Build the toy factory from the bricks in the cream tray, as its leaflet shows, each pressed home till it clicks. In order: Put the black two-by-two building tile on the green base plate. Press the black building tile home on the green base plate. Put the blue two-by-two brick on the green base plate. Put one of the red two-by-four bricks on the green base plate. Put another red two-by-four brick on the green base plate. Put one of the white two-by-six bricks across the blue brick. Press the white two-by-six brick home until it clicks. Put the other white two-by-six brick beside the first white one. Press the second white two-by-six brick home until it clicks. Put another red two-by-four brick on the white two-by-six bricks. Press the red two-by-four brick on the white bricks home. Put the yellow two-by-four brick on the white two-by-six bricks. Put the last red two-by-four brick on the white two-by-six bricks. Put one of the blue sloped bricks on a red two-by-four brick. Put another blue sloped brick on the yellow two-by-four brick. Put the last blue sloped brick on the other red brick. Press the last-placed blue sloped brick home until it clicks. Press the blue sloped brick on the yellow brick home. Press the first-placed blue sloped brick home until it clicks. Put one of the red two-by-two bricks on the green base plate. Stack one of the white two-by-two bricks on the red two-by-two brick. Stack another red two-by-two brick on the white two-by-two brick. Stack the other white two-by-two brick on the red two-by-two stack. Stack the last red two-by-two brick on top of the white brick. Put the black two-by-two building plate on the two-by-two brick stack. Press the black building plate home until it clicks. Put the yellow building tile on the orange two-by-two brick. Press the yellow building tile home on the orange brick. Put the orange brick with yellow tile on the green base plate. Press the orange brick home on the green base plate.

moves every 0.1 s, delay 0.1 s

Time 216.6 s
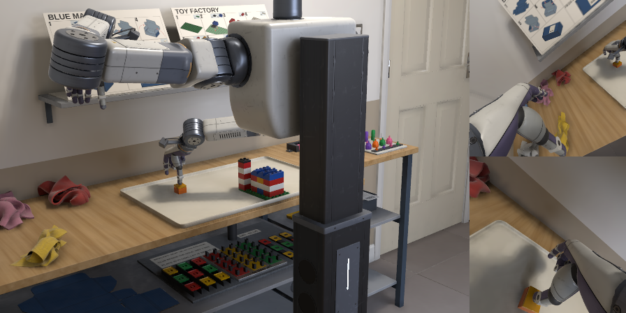C516 R443655732492599511444486581051t514501624i515592625m506543574r490540566l479539560e544598704 L408568623500600500559500419096t515512623i521394624m504394625r487393622l472396602e427530521

R502516500
R502517501t503502501
hold
R503515501
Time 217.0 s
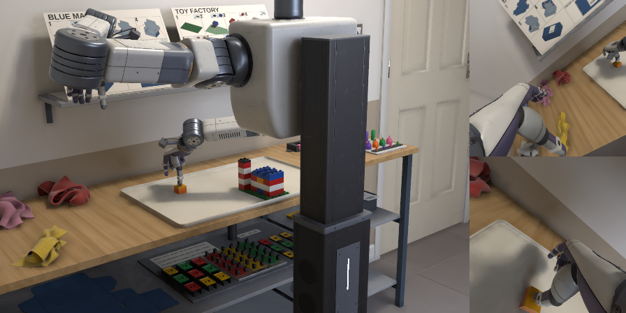C516 R443655732492599510443488581051t513501624i515592625m506543574r490540566l479539560e543598704 L408568623500600500559500419096t515512623i521394624m504394625r487393622l472396602e428530521

R503510501t504502501
R503503501t505502501
R502496501
R500489500
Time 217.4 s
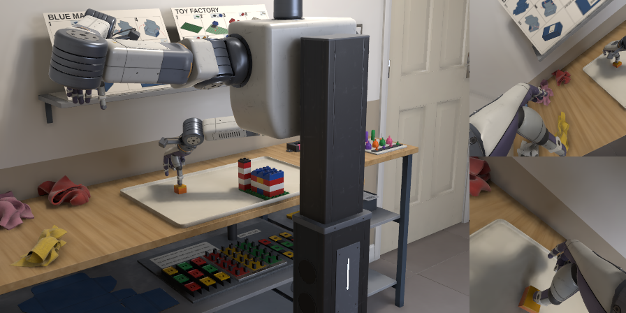C516 R444655732493599510443488582050t516503625i515592625m506543574r490540566l479539560e544598704 L407568623500600500559500419096t515512623i521394624m504394625r487393622l472396602e427530521

R500489500t499500500
Rt498499499
hold
hold
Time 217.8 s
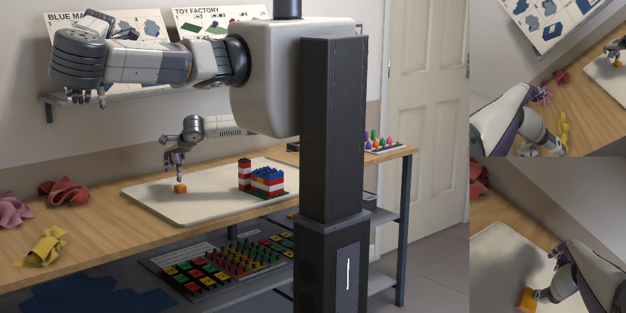C516 R444651732492599511444486582049t516503625i515592625m506543574r490540566l479539560e545598704 L407568623500600500559500419096t515512623i521394624m504394625r487393622l472396602e427530521

Rt499499500
hold
Rm500500501
Rt500497500i502504500m499501512
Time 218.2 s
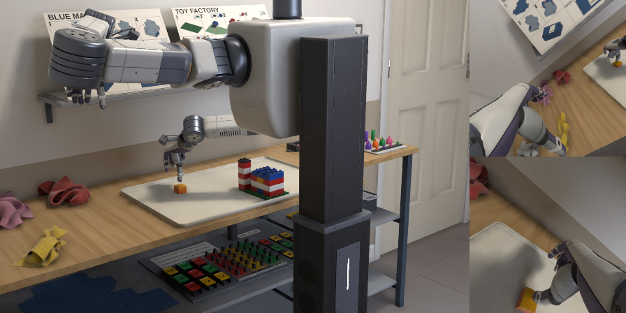C516 R444652732492599511444486581051t515502624i515592625m506543574r490540566l479539560e545598704 L407568623500600500559500419096t515512623i521394624m504394625r487393622l472396602e427530521

Rt500492500i505509500m498513534
Rt500488499i506509500m499544547
Rt500489499i506509499m501557536
Rm502545515
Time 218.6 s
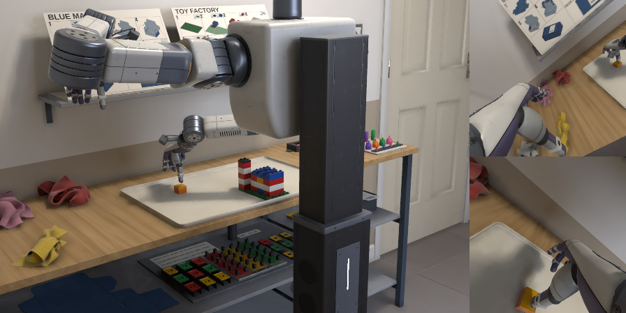C516 R444652732492599511444486581087t515490624i522603625m505582624r490540566l479539560e545598704 L407568623500600500559500419096t515512623i521394624m504394625r487393622l472396602e427530521

Ri502503499m502524501
hold
hold
R501498498501493501500t500515501i500490500m500488500e508497508
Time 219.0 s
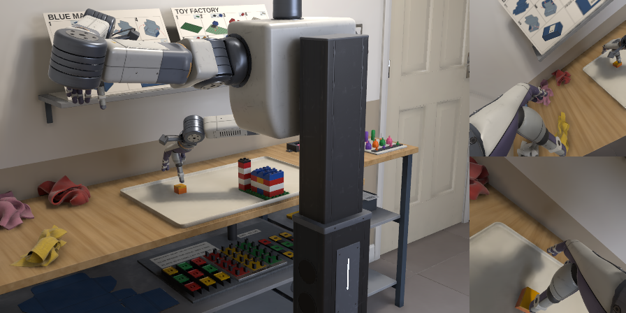C516 R444652732492599511444486581096t515488623i523603625m507606625r490540566l479539560e545598704 L407568623500600500559500419096t515512623i521394624m504394625r487393622l472396602e427530521

R503496496501485501500t500517501i500489500
R505496495501477502500t500514501i500490500m500488500
R506498494502470503500t500513500i501490500m500488500
R506500494502466503500t500507500i501489500m500488500
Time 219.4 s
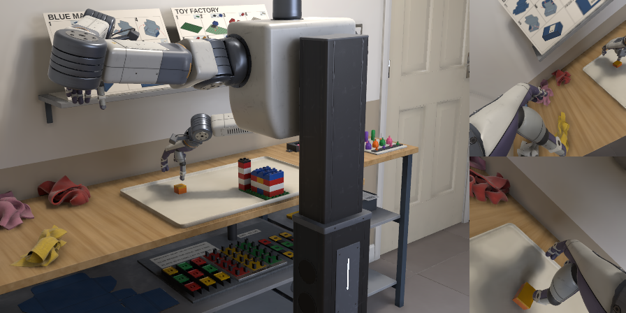C516 R445650730486598511422482559068t515506625i523590626m507590625r490540566l479539560e554595711 L407568623500600500559500419096t515512623i521394624m504394625r487393622l472396602e427530521

R505500494501466503500t500506500i500490500m500494500e519476525
R504500495501469503500t500504500i500496500m500495500e511470525
R504500496500473503500t500502500i499500500m500499500
R504500496499477503500t500499500i500499500m500499500
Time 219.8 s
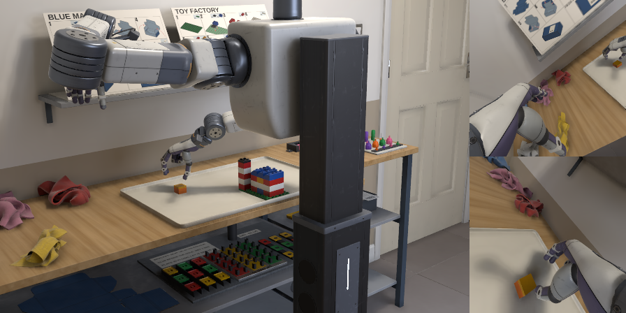C516 R447650727479598504404478518053t515513624i524581626m507581625r490540566l479539560e559584721 L407568623500600500559500419096t515512623i521394624m504394625r487393622l472396602e427530521

R503499498499483503500t500502500i500498500m500499500
R502500499500487502500t500501500i500499500
R502500500500489501500t500504500i500499500m500498500e491480507
R501500500500490500500t500501500m500499500
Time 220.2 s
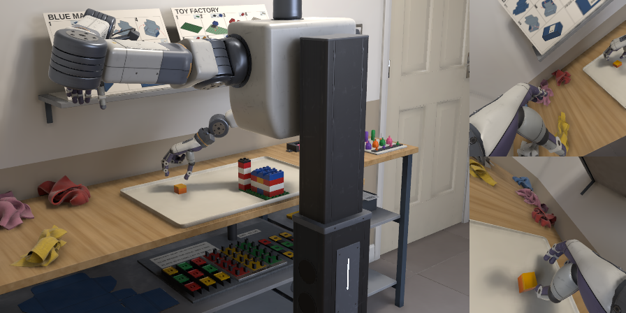C516 R448650727475597500403475498051t515514624i524580626m507580625r490540566l479539560e556573726 L407568623500600500559500419096t515512623i521394624m504394625r487393622l472396602e427530521

R501500499500490501500
R501500497499489501500t500499500
R503500497499485502500
R503501496499477502500
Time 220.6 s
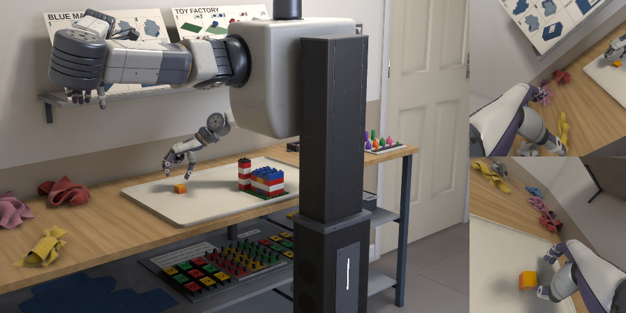C516 R448650726474596494405474481050t515514624i524579626m507580625r490540566l479539560e558581722 L407568623500600500559500419096t515512623i521394624m504394625r487393622l472396602e427530521

R504502496500473503500
R503502496499474503500
R503503496499479503500
R502503497500486502500
